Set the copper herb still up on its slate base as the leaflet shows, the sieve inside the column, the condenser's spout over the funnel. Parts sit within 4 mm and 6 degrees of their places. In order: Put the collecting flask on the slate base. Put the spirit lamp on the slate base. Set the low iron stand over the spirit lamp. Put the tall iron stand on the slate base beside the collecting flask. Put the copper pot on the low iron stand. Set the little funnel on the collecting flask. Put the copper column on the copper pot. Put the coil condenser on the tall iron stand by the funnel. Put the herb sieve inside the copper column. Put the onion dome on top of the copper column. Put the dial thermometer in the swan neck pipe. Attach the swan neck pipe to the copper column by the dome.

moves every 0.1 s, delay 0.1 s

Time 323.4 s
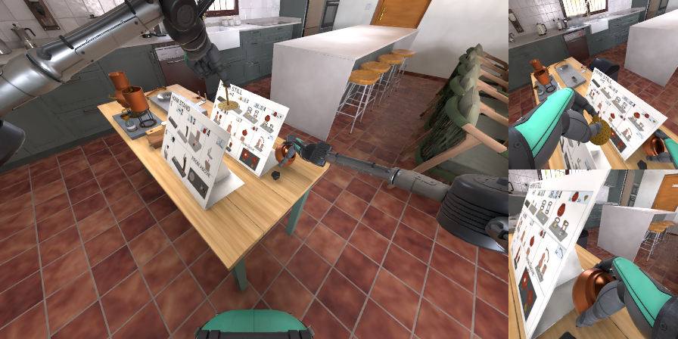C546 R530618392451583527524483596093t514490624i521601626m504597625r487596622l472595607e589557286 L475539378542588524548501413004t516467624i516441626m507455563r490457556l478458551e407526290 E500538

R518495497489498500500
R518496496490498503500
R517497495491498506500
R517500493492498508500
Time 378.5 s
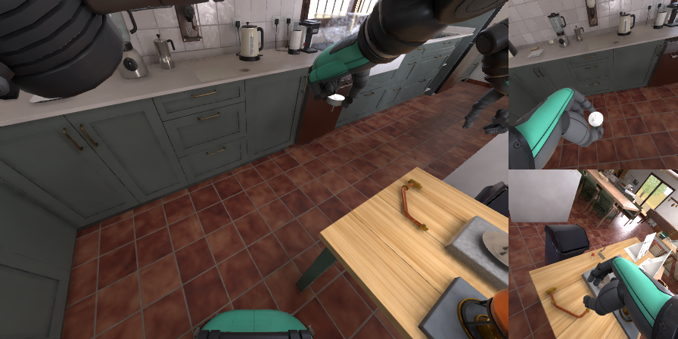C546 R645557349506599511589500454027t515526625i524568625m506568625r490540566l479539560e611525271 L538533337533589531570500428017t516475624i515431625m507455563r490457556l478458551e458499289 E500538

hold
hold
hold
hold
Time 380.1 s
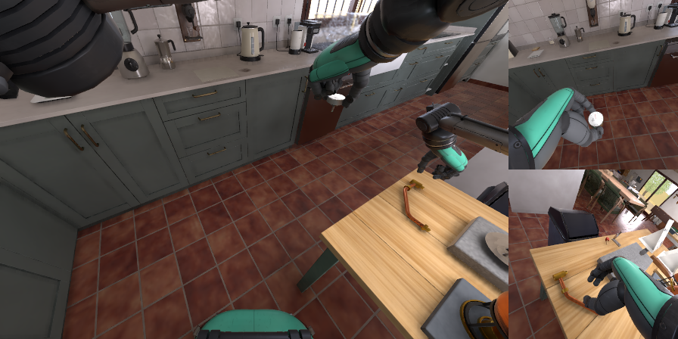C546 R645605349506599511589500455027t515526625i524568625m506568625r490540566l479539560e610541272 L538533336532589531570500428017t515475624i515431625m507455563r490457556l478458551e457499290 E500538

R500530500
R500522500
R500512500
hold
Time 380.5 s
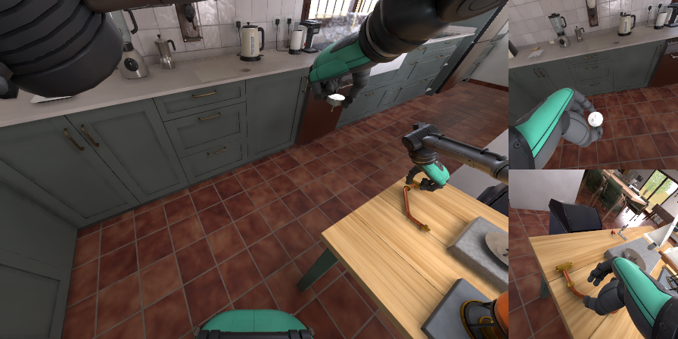C546 R645619350506599511589500455027t515526625i524568625m506568625r490540566l479539560e607547275 L538533336532589531570500428017t514474624i515431625m507455563r490457556l478458551e457499290 E500538

hold
Lt502488497
R500501500
R500509499
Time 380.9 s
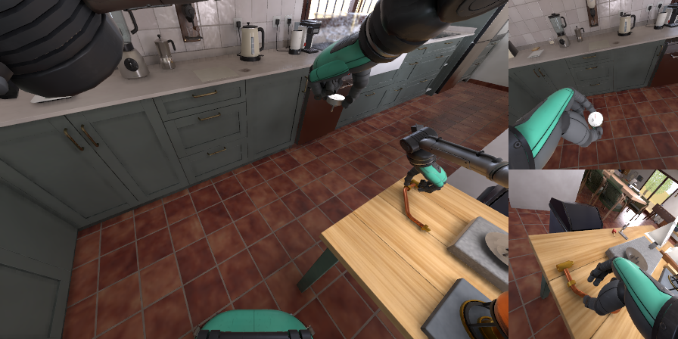C546 R645620350506599512589500455027t515526625i524568625m506568625r490540566l479539560e607547275 L538533336532589531570500428017t514474624i515431625m507455563r490457556l478458551e457499290 E500538

R499517499
R499521499
R499522499
R500518499500500501500
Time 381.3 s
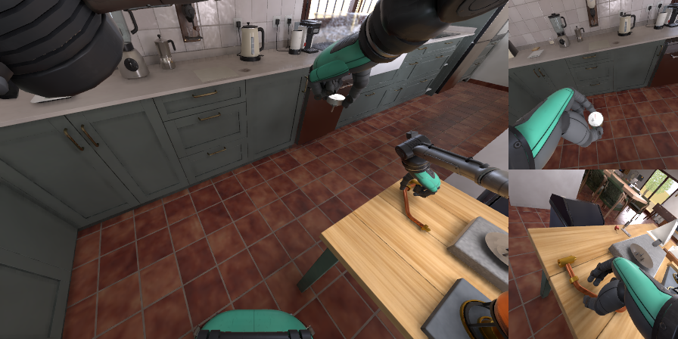C546 R645627349506599512589500455027t515526625i524568625m506568625r490540566l479539560e605550276 L538533336532589531570500428017t515474624i515431625m507455563r490457556l478458551e457499290 E500538

R499513500
R500506500
hold
hold
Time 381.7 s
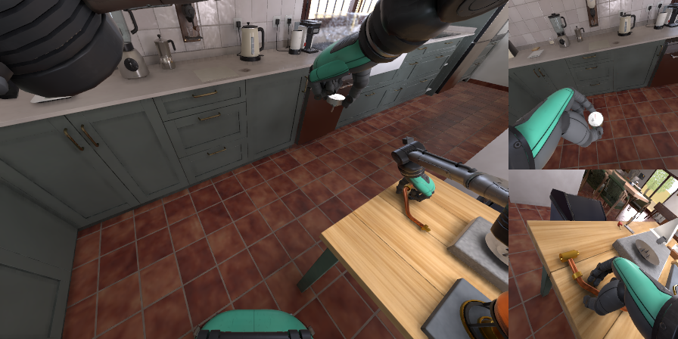C546 R645632349505599512589501455027t515526625i524568625m506568625r490540566l479539560e602553278 L538533336532589531570500428017t515474624i515431625m507455563r490457556l478458551e457499290 E500538

hold
R500500500500500499500
Rt500504500i500497500m500498500
Rt500506500i500495500m500496500
R501500499i500495500m500496500
Rt500505500i500495500m500496500
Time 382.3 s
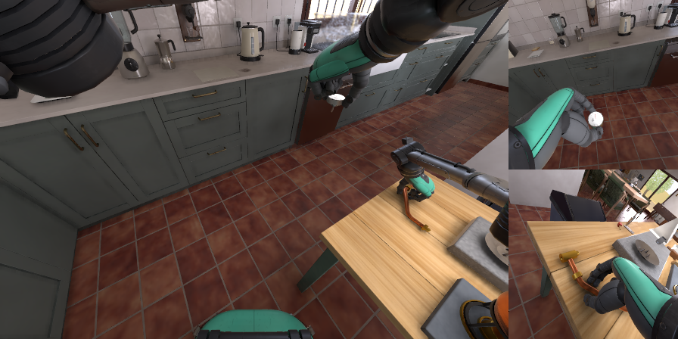C546 R645632350505599511589500455020t515530625i524564625m506565625r490540566l479539560e602553278 L538533336532589531570500428017t515474624i515431625m507455563r490457556l478458551e457499290 E500538

Rt500505500i500495500m500496500
Rt500505500i500495500m500496501
Rt499505500i500494500m500496501
Rt499500499i500499499m500495500
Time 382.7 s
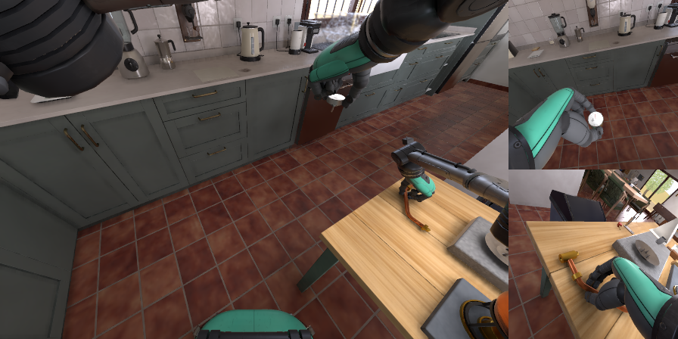C546 R645632349506599511589500455010t515535625i524560626m506561625r490540566l479539560e602553278 L538533336532589531570500428017t515474624i515431625m507455563r490457556l478458551e457499290 E500538

Ri500500499m500494499
Rt500500499m500497499
Rt501511498i499494499m500498499r500500499l500500499
Rt502519495i498491498m500496498r500500497l500500497
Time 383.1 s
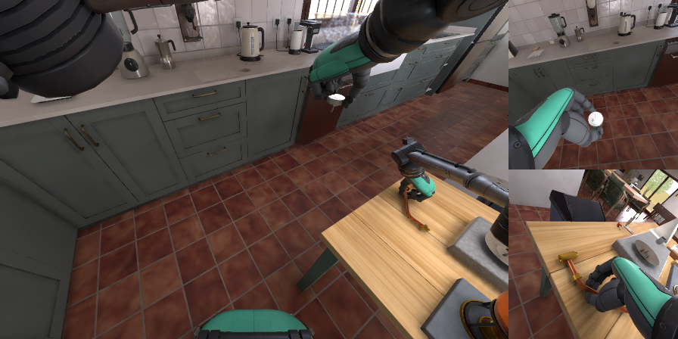C546 R645632349506599511589500455010t515533625i524559625m506557625r490540566l479539560e602553278 L538533336532589531570500428017t515474624i515431625m507455563r490457556l478458551e457499290 E500538

Rt502523492i498489497m499492496
Ri498489496r500500497l501500497
R500500500i498488496r500500497l501501497
Rr500500497
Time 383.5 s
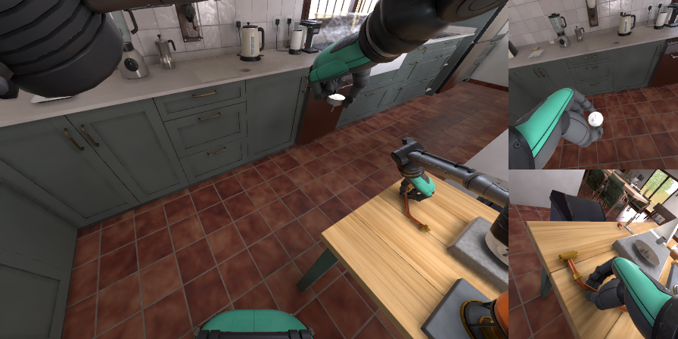C546 R645632349506599511589500455006t515536625i524558626m506558625r490540563l479539556e602553278 L538533336532589531570500428017t515474624i515431625m507455563r490457556l478458551e457499290 E500538

Rr500500497l500500498
R500498500r500500497l500500498
R500490500e504492499
R500482500r500501497l500501498
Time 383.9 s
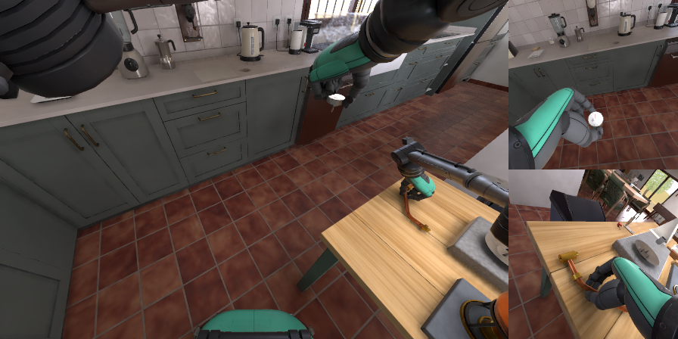C546 R645632349505599511589500455006t515536625i524558626m506558625r491540559l479540553e602553277 L538533336532589531570500428017t515474624i515431625m507455563r490457556l478458551e457499290 E500538

R500480500
R500483499
R499489500t503519493i498487495m500490495r499501499l500501499
hold
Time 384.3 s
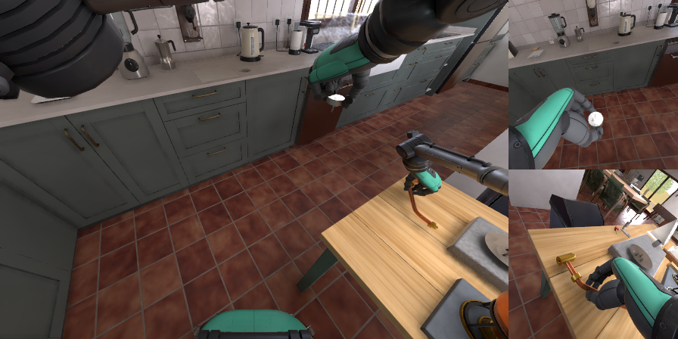C546 R645625350505599512589500455006t515537624i524558626m506559626r491541557l479541552e605549276 L538533336532589531570500428017t515474624i515431625m507455563r490457556l478458551e457499290 E500538

hold
Rr500502499
R500499499
hold
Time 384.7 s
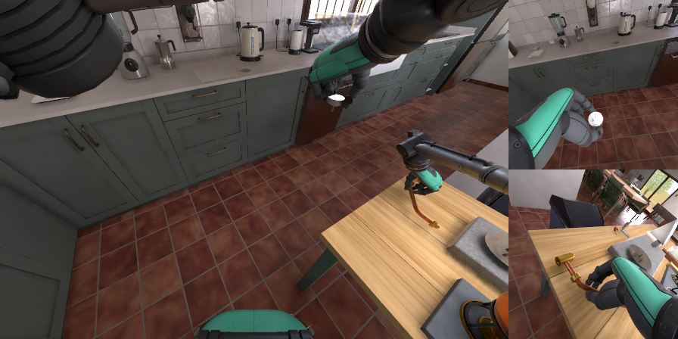C546 R645624349505599512589500455006t515537624i525558626m507559626r490543556l478541551e605549276 L538533336532589531570500428017t515474624i515431625m507455563r490457556l478458551e457499290 E500538

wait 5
Lt502488497
hold
R498497500500499500500 L497499500
R491488499500498505500 L484499503
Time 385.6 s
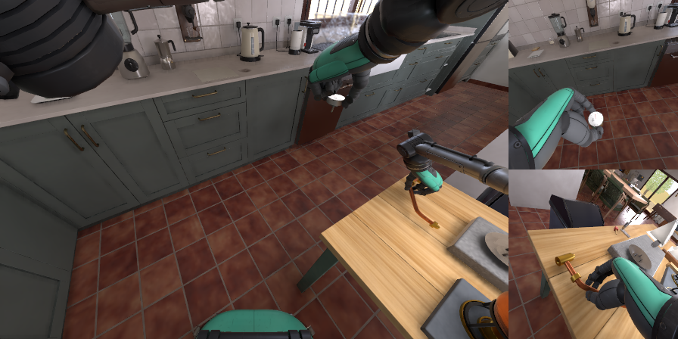C546 R645624349505599512589500455006t515537624i525558626m507559626r490543556l478541551e606549276 L538533336532589531570500428017t516474624i515431625m507455563r490457556l478458551e457499290 E500538

R482477498500498511500 L468499507
R475468498500497516500t504518493i496487494 L455499511
R470464498500495518500 L449499512e451501502
R470463497500494519500 L447500513e451500498
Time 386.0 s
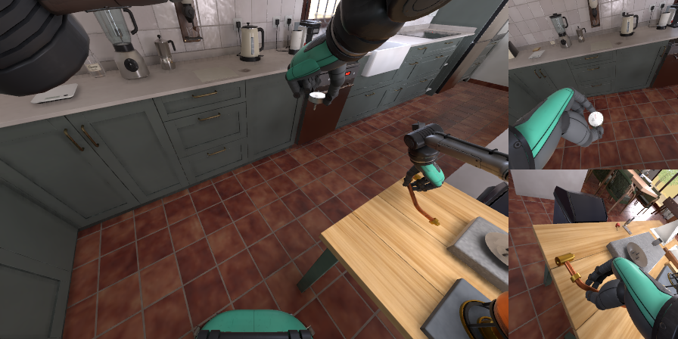C546 R637617349491599512590513458006t515537624i524557626m507559626r490543556l478541551e610545271 L526533339532589532570500428017t516474624i515431625m507455563r490457556l478458551e445499292 E500538

R470464497501494519500 L447500513e451502495
R470464498501493519500 L447500513e452506493
R469464498501492518500 L447499513e454507490
R468464498501491518500 L447499513e455508487
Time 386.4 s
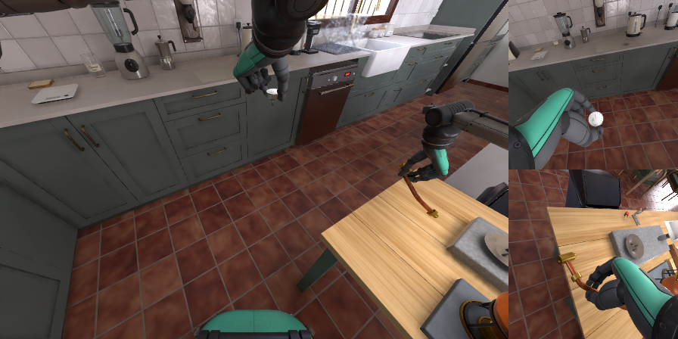C546 R624602348464593511587537466006t515537624i523558625m506558625r490543556l478541551e615540266 L504533345533589532570500428017t516474624i515431625m507455563r490457556l478458551e424500290 E500538

R469464497502491518500 L447499513e458509485
R469464498503490518500 L447499513e461511484
R469465498503490517500 L447499513e462511481
R468464498503489517500 L447499513
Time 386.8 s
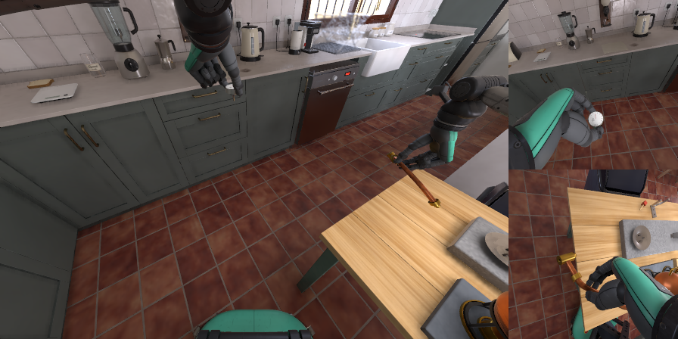C546 R610586347441581507578559479006t515537624i523558625m506558625r490543556l478541551e617536263 L481533351533589532570500428017t516474624i515431625m507455563r490457556l478458551e406504284 E500538

R468465498503489517500 L448499513
R468465498503488516500 L451499512
R468465498503488516500 L456499511
R468465499504488515500e497493505 L465500508e484506485
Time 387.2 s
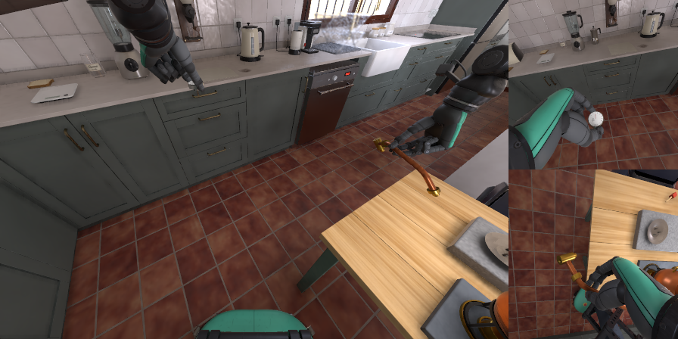C546 R595571346423564499564576494006t515537624i523558625m506558625r490543556l478541551e617535263 L459533356533589532570500428017t516474624i515431625m507455563r490457556l478458551e393510275 E500538

R469465499505488515500 L474499506
R469465499505488515500 L486499503
R468466499504487515500 L495500501
R468466499505487514500 Lt500488498
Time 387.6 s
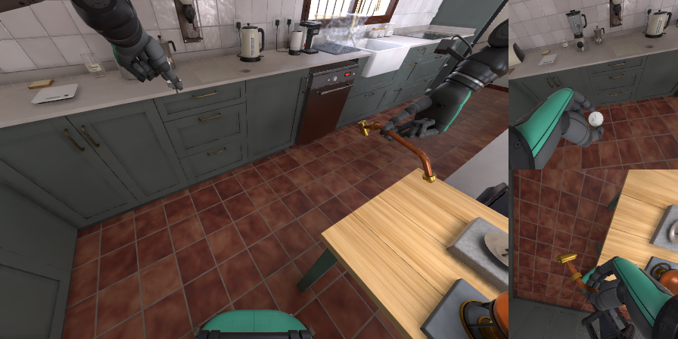C546 R581556345412547488546588509006t515537624i523558625m506558625r490543556l478541551e616533266 L448533359533589532570500428017t516474624i515431625m507455563r490457556l478458551e388512271 E500538

R468466499506487514500
R467466498506487514500
R466466499505487514500
R467466499506487513500 L500499499
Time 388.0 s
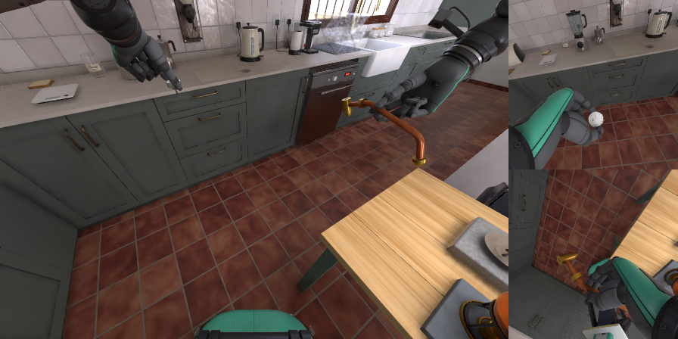C546 R567541344408530474524594523006t515537624i523558625m506558625r490543556l478541551e612532270 L447533359532589532570500428017t515475625i515431625m507455563r490457556l478458551e387512270 E500538

R467466499506487513500 L500499499499500500500
R467465499506487513500e486492515
R466465499506487513500e484492516
R468467499507488512500t503518494i498486495m499492497
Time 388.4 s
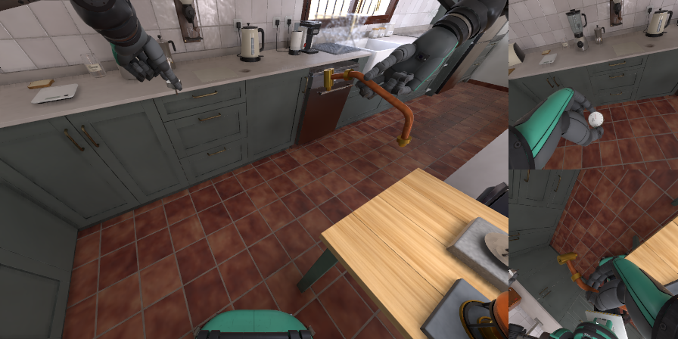C546 R553526343411515458500594534006t515537624i523558625m506558625r490543556l478541551e606530277 L447533359532589531570500428017t515475625i515431625m507455563r490457556l478458551e388512271 E500538

R471470499506489511500
R477475499505491509500
R483482499503494506500 L500500500
R491490499502497504500
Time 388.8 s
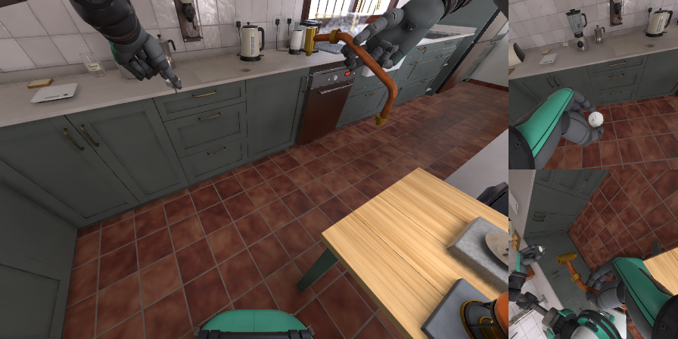C546 R541513342417506444480589540006t515536625i524557626m506558625r490543556l478541551e599527284 L447533358532589531570500428017t515475625i515431625m507455563r490457556l478458551e388512270 E500538

hold
R500500500
hold
hold
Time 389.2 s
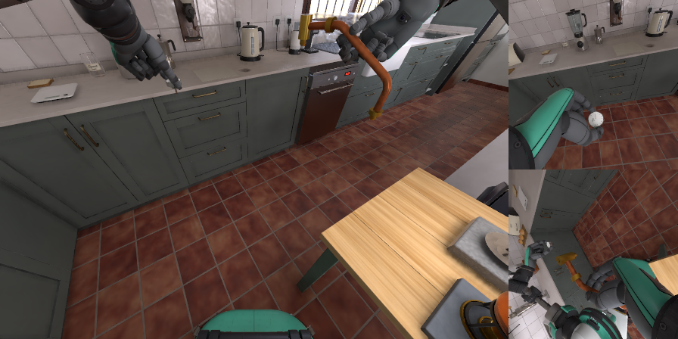C546 R539510342419504442476588541006t515536625i524557626m506558625r490543556l478541551e597527285 L447533359532589531570500428017t515475625i515431625m507455563r490457556l478458551e388512271 E500538

B497497499
B490491496
B483484493
B477479491
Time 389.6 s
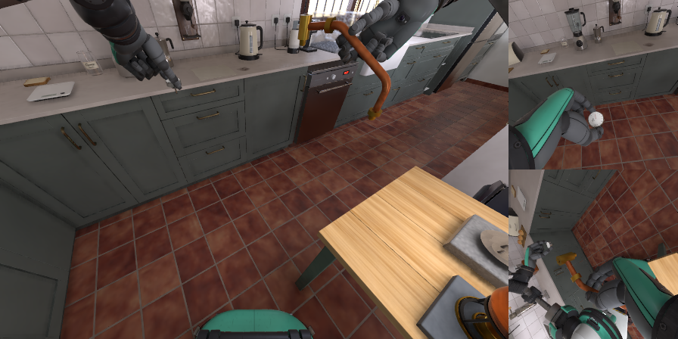C546 R539511342419505442476588541006t515536625i524557626m506558625r490543556l478541551e597527285 L447533358533589531570499428017t515475625i515431625m507455563r490457556l478458551e388512270 E500538

B471474489
B466469487
B463466485
B461465484
